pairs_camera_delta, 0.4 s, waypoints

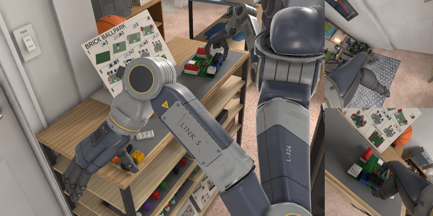R 254 -238 1414, 9 79 60, -91 -18 38, 51, tips 14 14 124, 24 80 125, 5 80 125, -10 41 59, -22 41 54. L -113 136 599, 8 79 60, 95 -25 20, 96, tips 15 12 123, 21 -106 124, 4 -106 125, -13 -107 122, -28 -104 102. Base. Camera 755, -9 -79 -60

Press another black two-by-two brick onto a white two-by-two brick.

R: position x=-1 y=+0 z=+0 grip=-1 thumb thumb_x=+0 thumb_y=+0 thumb_z=+0 index index_x=+0 index_y=-1 index_z=+1 middle middle_x=+0 middle_y=-1 middle_z=+0 ring ring_x=+0 ring_y=+0 ring_z=+5 little little_x=+1 little_y=-1 little_z=+5 | L: position x=-1 y=+0 z=+1 | base forward=+0 left=+0 turn_left=+0.0
